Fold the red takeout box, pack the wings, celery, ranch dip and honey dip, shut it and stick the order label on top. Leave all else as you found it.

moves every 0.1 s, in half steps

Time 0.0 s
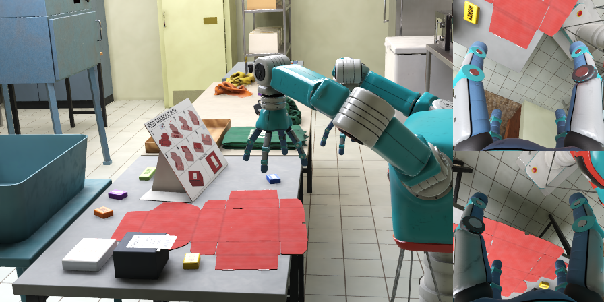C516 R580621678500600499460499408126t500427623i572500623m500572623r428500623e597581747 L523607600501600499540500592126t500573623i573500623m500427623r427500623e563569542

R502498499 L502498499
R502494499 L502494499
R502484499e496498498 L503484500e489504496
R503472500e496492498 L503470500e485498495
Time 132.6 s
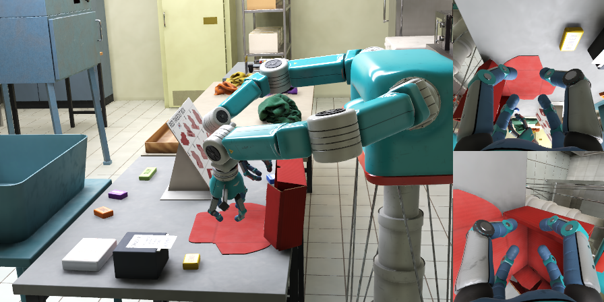C516 R520645698566575495548453426044t500471623i529500623m500529623r471500623e535581747 L495639599503591542425530441045t500529623i529500623m500471623r471500623e547574531

R518500490499500474500
R510500494500500487500
hold
R501498502500500500500
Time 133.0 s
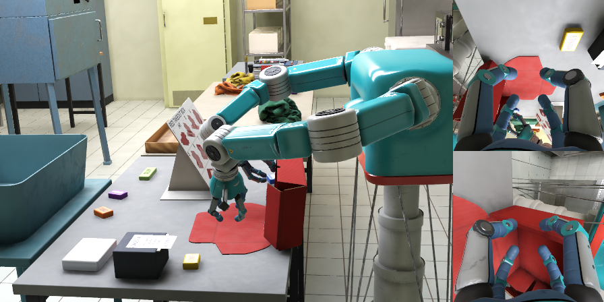C516 R523645696575566494541447426044t500471623i529500623m500529623r471500623e535585743 L495639599503591542425530441045t500529623i529500623m500471623r471500623e547574531

R501498502
hold
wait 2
L500498500
hold
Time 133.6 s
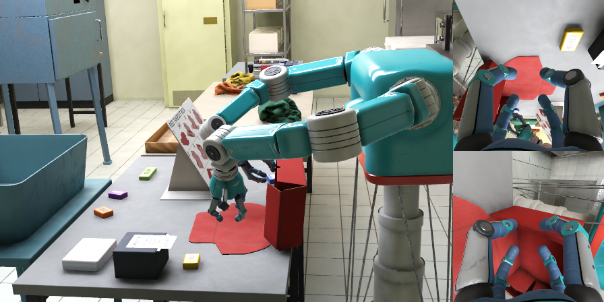C516 R522645696575566494541447426044t500471623i529500623m500529623r471500623e535585743 L495639599503591542425530441045t500529623i529500623m500471623r471500623e547574531

hold
R517510499
R531522497
R534524497e505508515
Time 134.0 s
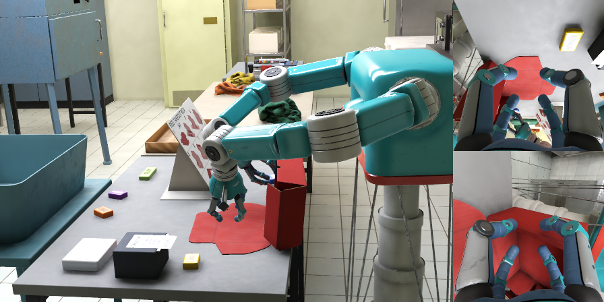C516 R526648696575566495541447426044t500471623i529500623m500529623r471500623e535587745 L494639599503591542425530441045t500529623i529500623m500471623r471500623e547574531

R533524496e503506510 Le498494501
R533524496
R534524497
R534524497
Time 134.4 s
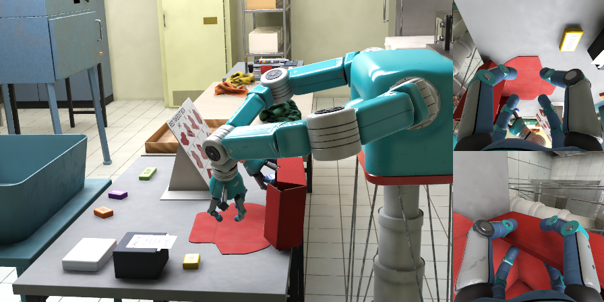C516 R533654695575566495541447426044t500471623i529500623m500529623r471500623e537589747 L494639599503591542425530441045t500529623i529500623m500471623r471500623e547574531

R533522496
R521514497
hold
hold
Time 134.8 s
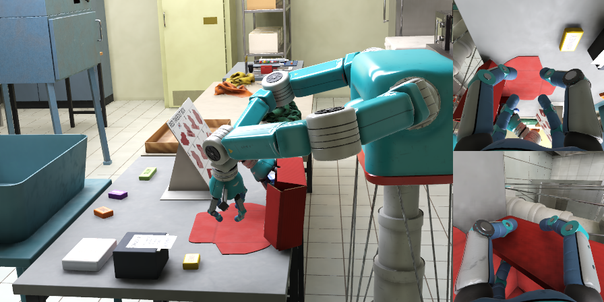C516 R537658695575566495541447426044t500471623i529500623m500529623r471500623e537591749 L494639599503591542425530441045t500529623i529500623m500471623r471500623e547574531

hold
hold
R500496500
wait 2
R500498500
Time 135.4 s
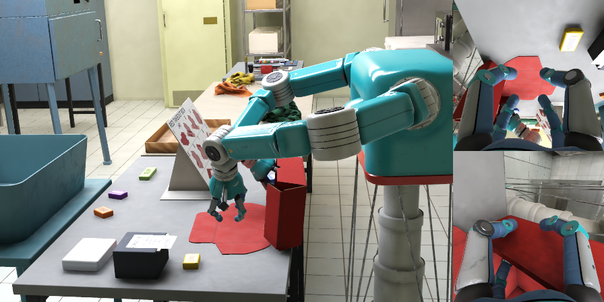C516 R537658695575566495541447426044t500471623i529500623m500529623r471500623e537591749 L494639599503591542425530441045t500529623i529500623m500471623r471500623e547574531

hold
hold
Rt500504500i496500500m500496500r504500500
Rt500505500i495500500r505500500
Rt500505500m500495500
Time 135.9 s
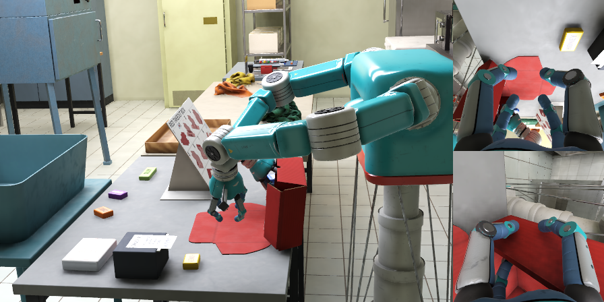C516 R536658695575566495541447426038t500475623i526500623m500526623r474500623e537591749 L494639599503591542425530441045t500529623i529500623m500471623r471500623e547574531

Rt500505500i495500500m500495500r505500500
Rt500505500i495500500m500495500r505500500
Rt500505500i495500500m500495500r505500500
Rt500505500i495500500m500495500r505500500
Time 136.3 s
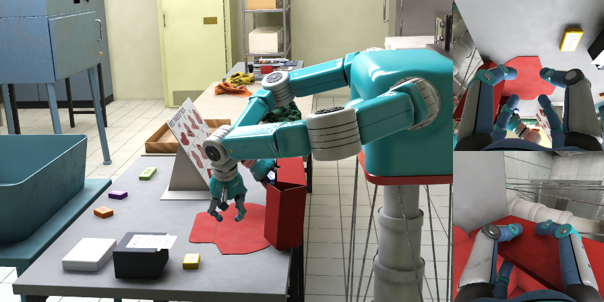C516 R537658695575566495541447426026t500481623i520500623m500520623r479500623e537591749 L494639599503591542425530441045t500529623i529500623m500471623r471500623e547574531

Rt500505500i495500500m500495500r505500500
Rt500505500i495500500m500495500r505500500
Rt500505500i495500500m500495500r505500500
Rt500506500i495500500m500495500r505500500
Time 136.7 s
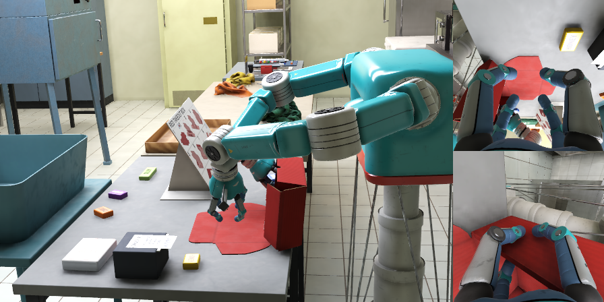C516 R536658695575566495541447426016t500486624i515500624m500516624r484500624e537591749 L494639599503591542425530441045t500529623i529500623m500471623r471500623e547574531

Rt500500499i495500500m500499500r506500500
Rt500507497i491500496m500491496r509500496
Rt500519488i475500483m500474483r525500483
Rt500529479i464500468m500463468r536500468
Rt500530476i462500463m500462464r538500463
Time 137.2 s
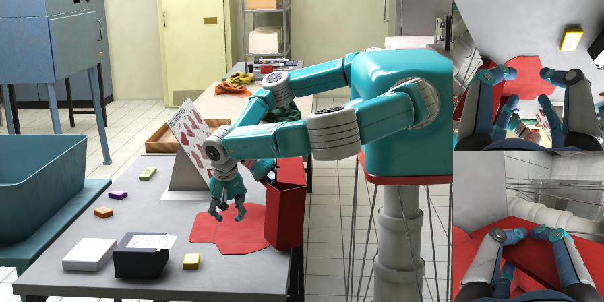C516 R536658695575566495541447426010t500489622i512500622m500513622r488500623e537591749 L494639599503591542425530441045t500529623i529500623m500471623r471500623e547574531

Rt500528477i463500465
Ri463500464
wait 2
R483496501
R464496501
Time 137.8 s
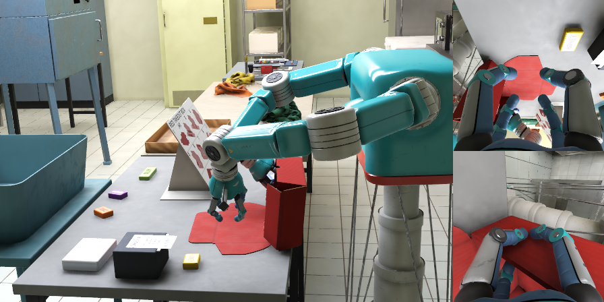C516 R535658695575566494541446426010t500489622i512500622m500512622r488500623e537591748 L494639599503591542425530441045t500529623i529500623m500471623r471500623e547574531

R456498501
R456498501
R456496504502500506500e491492468
R457494502503500513500
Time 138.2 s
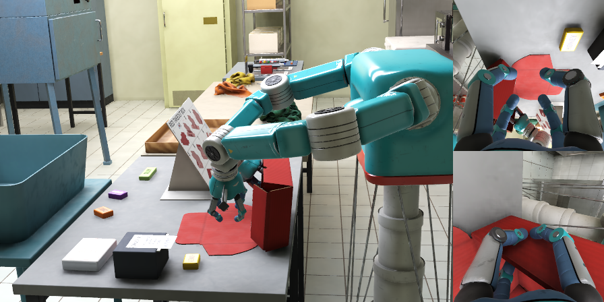C516 R525658696574567494542447427010t500489622i512500622m500512622r488500623e536592741 L494639599503591542425530441045t500529623i529500623m500471623r471500623e547574531

R463492503503500521500
R470490502502500527500
R479490503503502529500
R486492502503502529500
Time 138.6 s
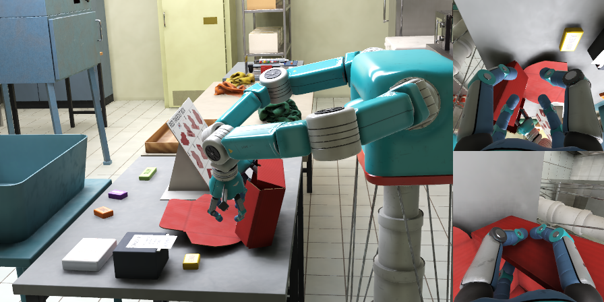C516 R517656696561579495551456426010t500489622i512500622m500512622r488500623e535586743 L494639599503591542425530441045t500529623i529500623m500471623r471500623e547574531

R490494501503500529500t500527479r538500463
R492494499503500529500
R493494501503500529500
R493496501503502529500e504470523
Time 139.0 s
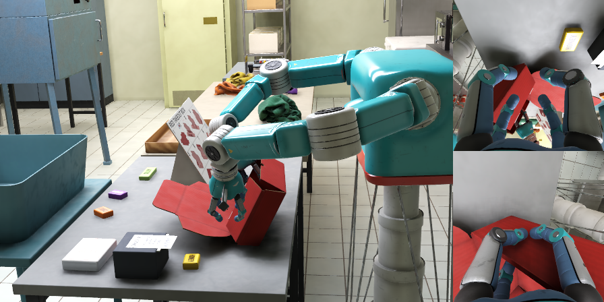C516 R515656696543590497559469425010t500489622i512500622m500512622r488500623e536581749 L494639599503591542425530441045t500529623i529500623m500471623r471500623e547574531

R493498501503502529500
R493500501503500529500
R491500502503500529500
R493500501502500527500
